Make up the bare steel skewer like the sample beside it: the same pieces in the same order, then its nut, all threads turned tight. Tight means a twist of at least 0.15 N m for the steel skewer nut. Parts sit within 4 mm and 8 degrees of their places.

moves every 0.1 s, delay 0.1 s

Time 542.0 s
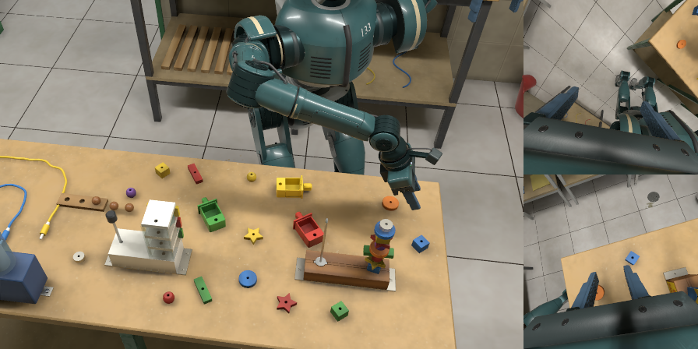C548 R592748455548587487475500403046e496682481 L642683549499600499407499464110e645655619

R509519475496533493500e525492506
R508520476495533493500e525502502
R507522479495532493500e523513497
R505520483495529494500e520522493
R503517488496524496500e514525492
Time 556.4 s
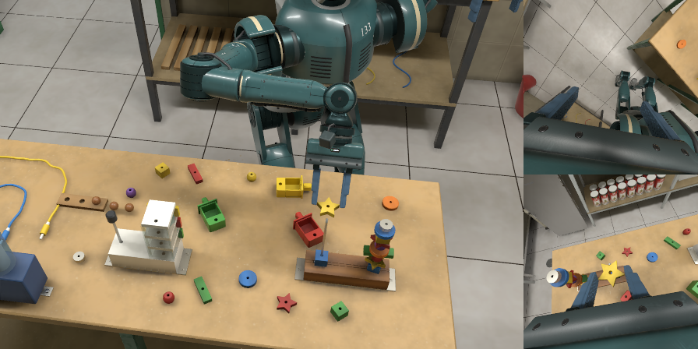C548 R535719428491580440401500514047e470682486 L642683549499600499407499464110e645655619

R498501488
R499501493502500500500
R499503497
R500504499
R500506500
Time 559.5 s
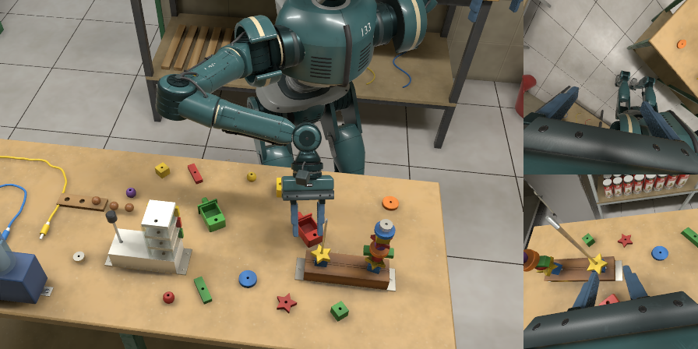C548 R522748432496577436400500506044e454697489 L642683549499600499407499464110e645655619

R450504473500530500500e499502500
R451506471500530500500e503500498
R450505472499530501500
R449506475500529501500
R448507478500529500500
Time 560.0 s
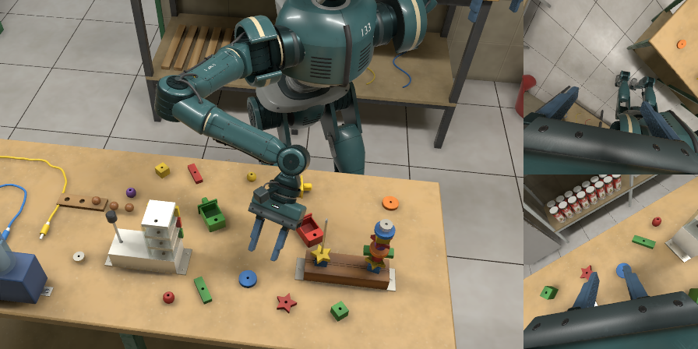C548 R496751418464577447417500556044e454698488 L642683549499600499407499464110e645655619

R448506480500529500500
R448506483499529501500e507503495
R447506486499529501500e509502494
R447508488500529500500
R448511489500529500500
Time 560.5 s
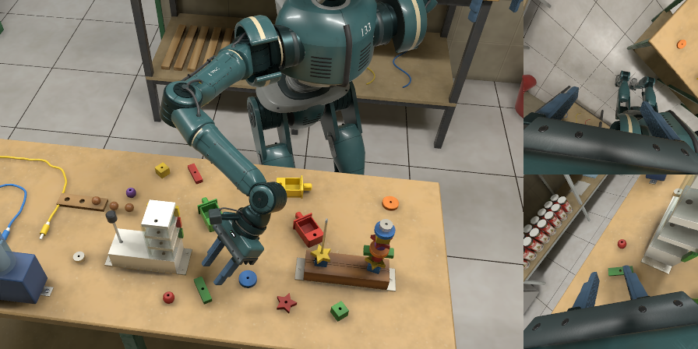C548 R468754409442577473457500590044e458701485 L642683549499600499407499464110e645655619

R453517491500527500500
R460521494499525501500
R473520497499519501500
R486517499500513500500
R494510499500506500500
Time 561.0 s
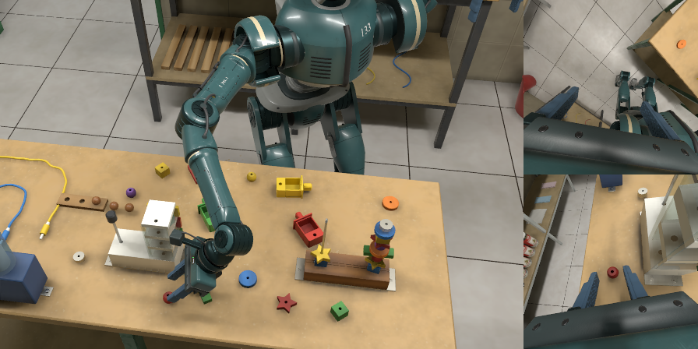C548 R450764407436577497495500600044e467709480 L642683549499600499407499464110e645655619

hold
R500500500
hold
hold
R497506500
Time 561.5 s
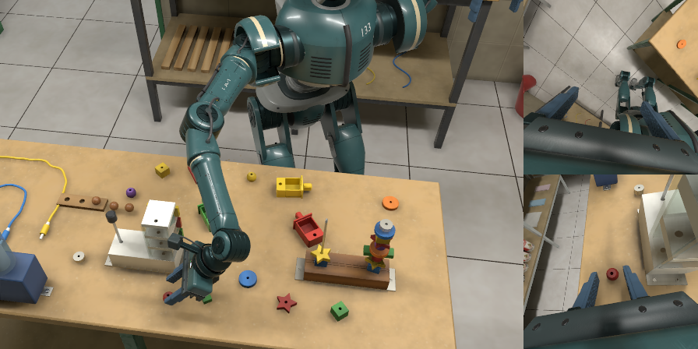C548 R450765407436577498496500600044e468709479 L642683549499600499407499464110e645655619

R494513500
R493518500
R495518500500500500477
R498512500
R499506500
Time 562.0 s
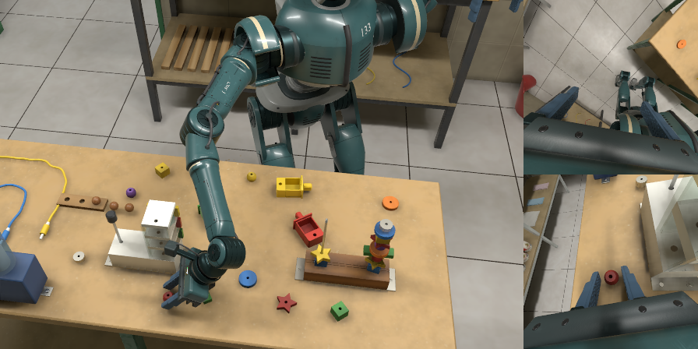C548 R447772407436577498496500600033e468713479 L642683549499600499407499464110e645655619

hold
hold
hold
R500492500500499500495
R502483500500497500500
R509471501500491500500
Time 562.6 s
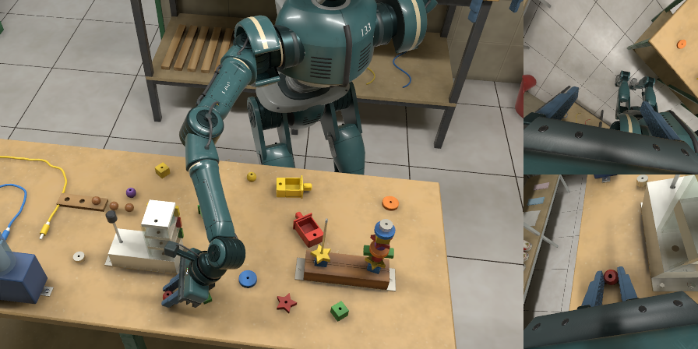C548 R448769407436577497494500600025e467711480 L642683549499600499407499464110e645655619

R516464503500486500500
R523458506500483500500
R528459508500483500500
R532461509500482500500
R534463509501482500500
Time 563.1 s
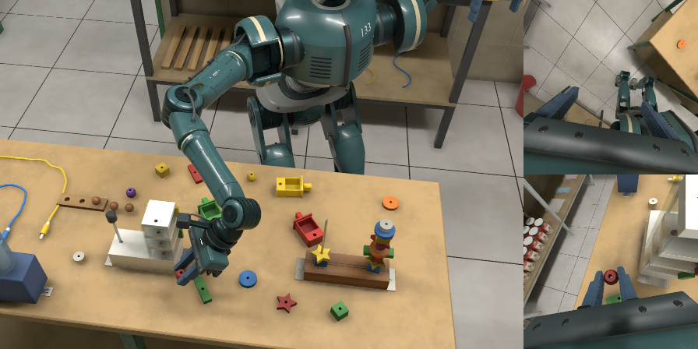C548 R460749410440576478466500594025e456700486 L642683549499600500407499464110e645655619

R535464510501482500500e493482509
R536465510501482500500e496481508
R537465511500481500500
R539468511500481500500
R541471512500482500500
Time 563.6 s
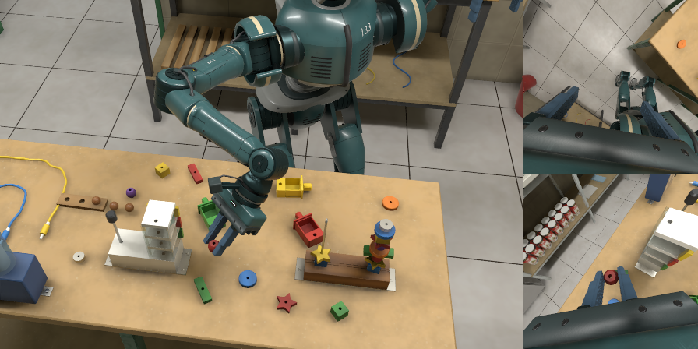C548 R479731415450576459436500577025e454692490 L642683549499600500407499464110e645655619

R543474513501482500500
R545478514501482500500
R547482515500481499500
R549487516500481499500
R550491516500481500500e513489497
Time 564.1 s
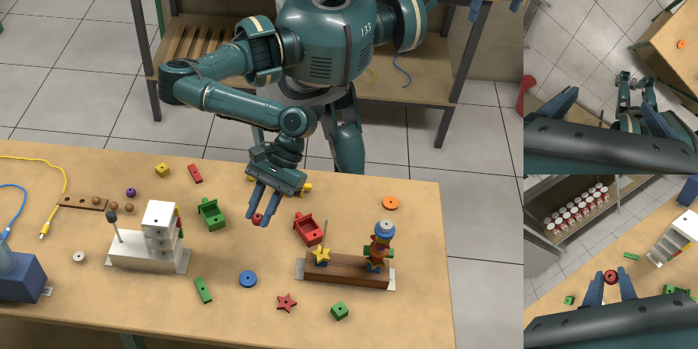C548 R503720423467577445414500552025e457687490 L642683549499600499407499464110e645655619

R551497516501482500500e515490496
R552500516501482500500e517491495
R550502515500482499500
R546502512500483499500
R535502506500487500500
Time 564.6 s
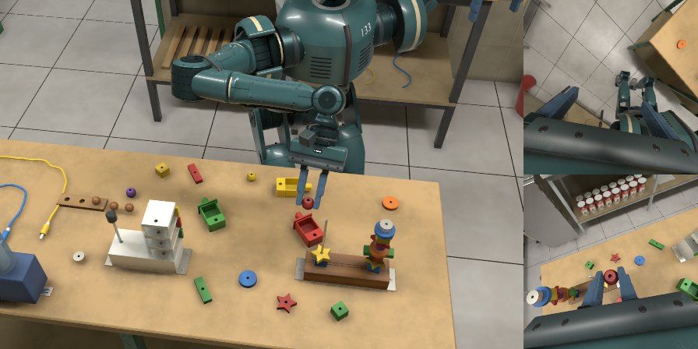C548 R529719431486577437402500522025e466683487 L642683549499600499407499464110e645655619

R524502501500491500500
R512501498
hold
hold
hold
R498500493502500500500
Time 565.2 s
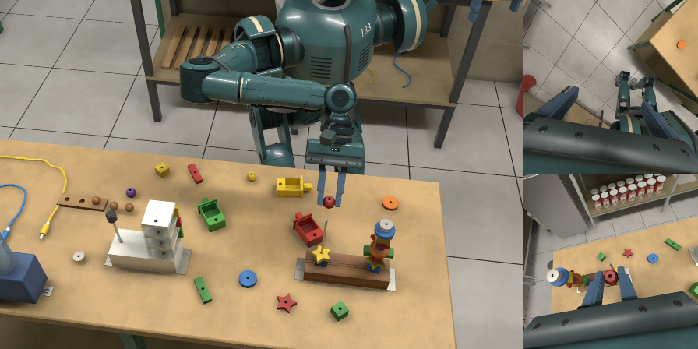C548 R535720431491577436401500514025e469683486 L642683549499600499407499464110e645655619

R497500486504500499500
R497501483505500499500
R497501485505500499500
R498501489504500500500
R499501494502500500500
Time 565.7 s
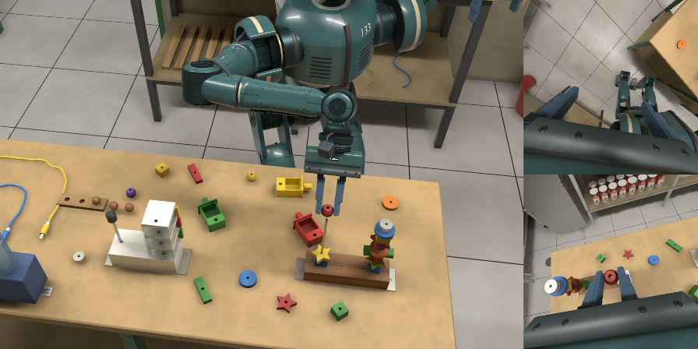C548 R534720424492581442401500514025e471685484 L642683549499600499407499464110e645655619

R500503497
R500505499
R500506499
R499507499
R499508499
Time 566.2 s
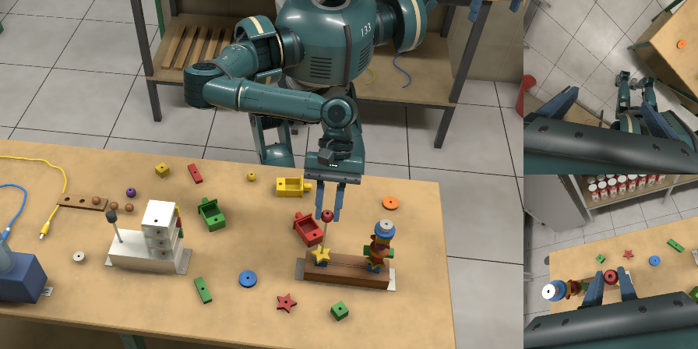C548 R534722423492582443401500514025e471686484 L642683549499600499407499464110e645655619

R500510499
R501512500496499500500
R501516502492499501500
R500526502493500501500
R499536501e498510497
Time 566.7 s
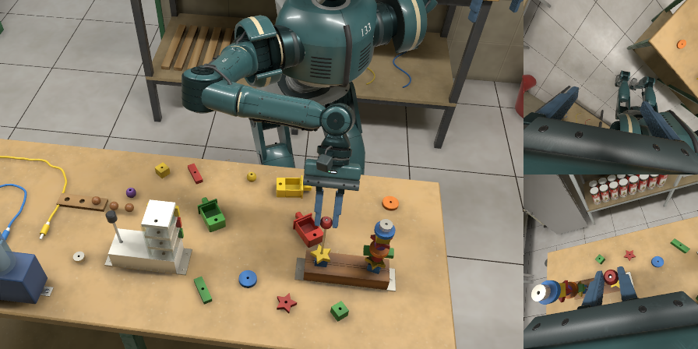C548 R534729423491578437401500513025e469689483 L642683549499600499407499464110e645655619

R499544500
R500545500
R500539501
R500529501
R500516500
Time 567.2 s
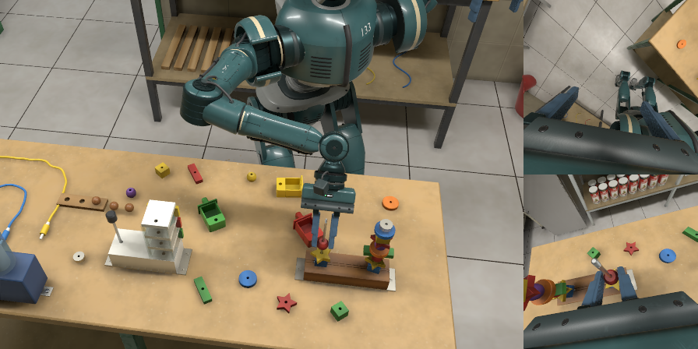C548 R534749423491577437401500514025e469696481 L642683549499600499407499464110e645655619

R500506500500500500514
R500502500
hold
hold
hold
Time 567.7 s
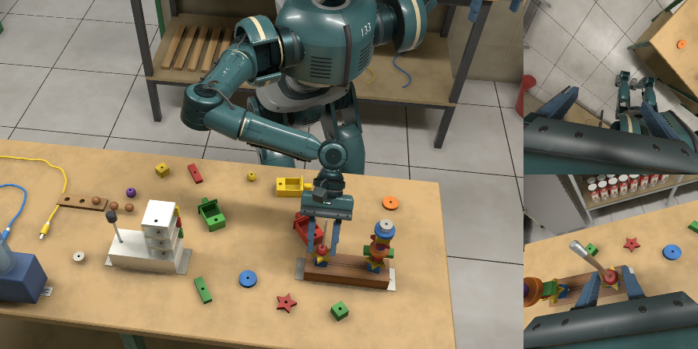C548 R534752423491577437401500514039e469697481 L642683549499600499407499464110e645655619

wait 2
R501495508
R501490516500501500540
R492484526499507500540
R479482531500514500537e490486508
R462486526500518500500
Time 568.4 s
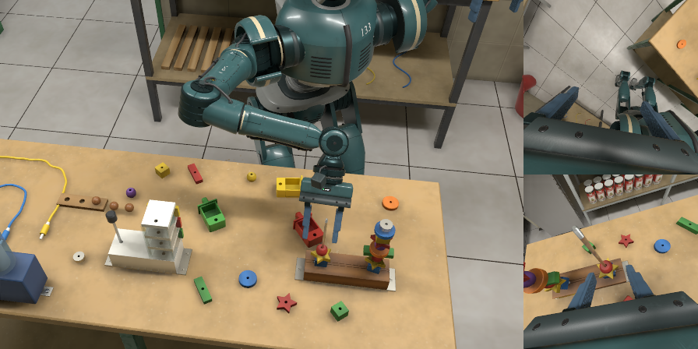C548 R530747433485577438403500523063e467694483 L642683549499600499407499464110e645655619

R448492517500519500500
R440499506500520500500
R440503498500520501500
R441507490501520501500
R444511483501519500500e481509511
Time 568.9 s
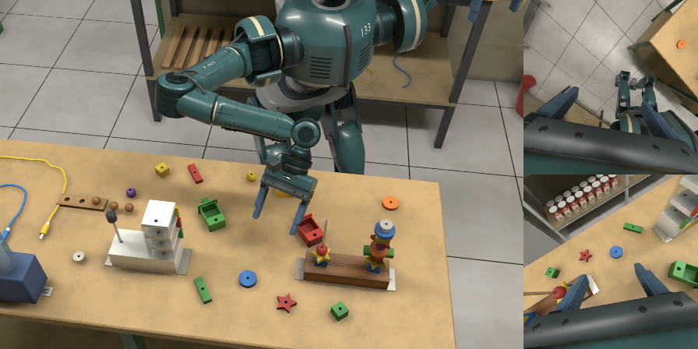C548 R502746435465577446416500555082e452697490 L642683549499600499407499464110e645655619

R449514476500519500500e489507506
R454516470499519501500
R459519467500519501500
R461523465500519500500
R466527469500518500500
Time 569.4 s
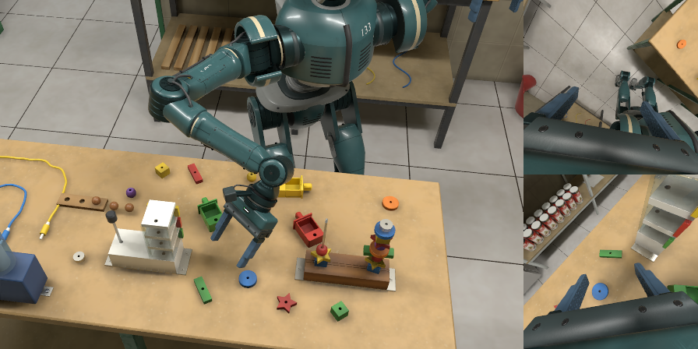C548 R478755420449577462440500580082e451701489 L642683549499600499407499464110e645655619

R471530474499517500500
R480527483499513500500
R489521491499508500500
R496512496500504500500
hold
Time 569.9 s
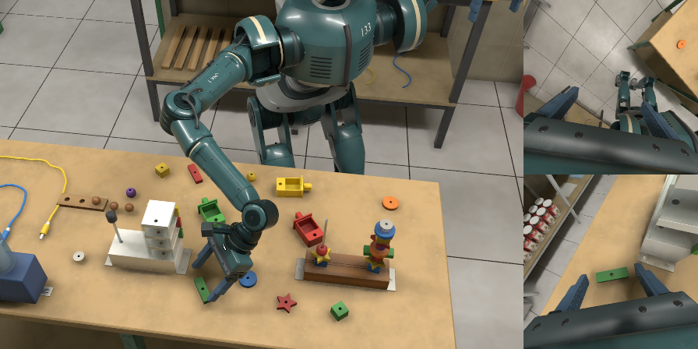C548 R468767412442577473458500591082e457706485 L642683549499600499407499464110e645655619

hold
hold
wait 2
R498504500
R496508499
R495511499
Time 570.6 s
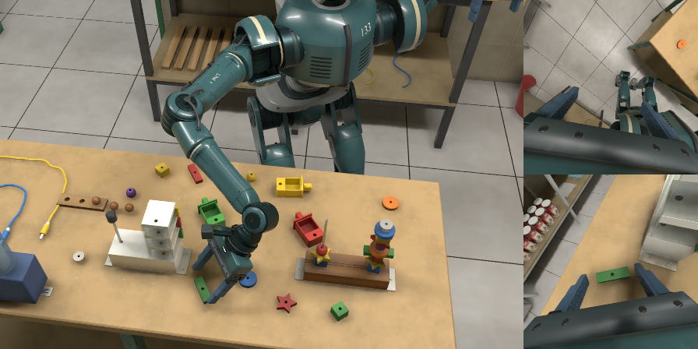C548 R468768412442577473458500591082e457707485 L642683549499600499407499464110e645655619

R496511498500500500477e502501499
R497508499
R499504499
hold
hold
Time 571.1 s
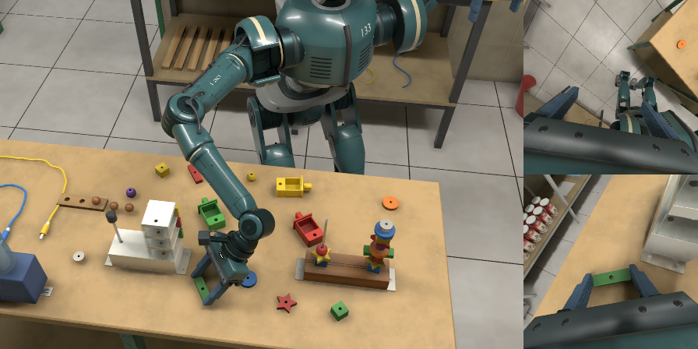C548 R466772411442577473458500591064e458708484 L642683549499600499407499464110e645655619

hold
R500493500500498500495
R502483500500496500500
R509471501499493500500
R519464504500489500500
R530464508500485500500
